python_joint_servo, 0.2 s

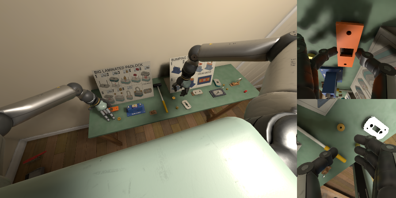R joints 100 60 -123 105 -65 -1 -93, 477 -366 992, 0 0 -100, -69 -73 0, 30, tips 0 -25 144, 23 23 146, 0 23 146, -23 23 146. L joints 70 40 -100 83 -54 1 -52, 533 174 880, -1 -31 -95, 100 -4 0, 31, tips 0 25 145, 23 -84 143, 0 -23 146, -23 -84 143. Torso joints 889. Base. Head -16 58. Camera 121 -20 1600, 50 -15 -85, -28 -96 0
right.servo_j([1.749, 1.040, -2.149, 1.831, -1.133, -0.020, -1.622])
right.gripper.move(0.030)
right.move_thumb(0.000, -0.025, 0.144)
right.move_index(0.023, 0.023, 0.146)
right.move_middle(0.000, 0.023, 0.146)
right.move_ring(-0.023, 0.023, 0.146)
left.servo_j([1.217, 0.696, -1.740, 1.446, -0.939, 0.021, -0.906])
left.gripper.move(0.031)
left.move_thumb(0.000, 0.025, 0.145)
left.move_index(0.023, -0.084, 0.143)
left.move_middle(0.000, -0.023, 0.146)
left.move_ring(-0.023, -0.084, 0.143)
torso.move(0.889)
base.move(0.000, 0.000, 0.000)
head.move(-0.286, 1.021)

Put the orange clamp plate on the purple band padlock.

right.servo_j([1.729, 1.029, -2.151, 1.813, -1.114, -0.026, -1.629])
right.gripper.move(0.035)
right.move_thumb(0.000, -0.027, 0.145)
right.move_index(0.023, 0.025, 0.146)
right.move_middle(0.000, 0.025, 0.146)
right.move_ring(-0.023, 0.026, 0.146)
left.servo_j([1.250, 0.737, -1.720, 1.529, -0.981, 0.010, -0.866])
left.gripper.move(0.016)
left.move_thumb(0.000, 0.015, 0.142)
left.move_index(0.023, -0.089, 0.140)
left.move_middle(0.000, -0.007, 0.141)
left.move_ring(-0.023, -0.089, 0.140)
head.move(-0.284, 1.019)
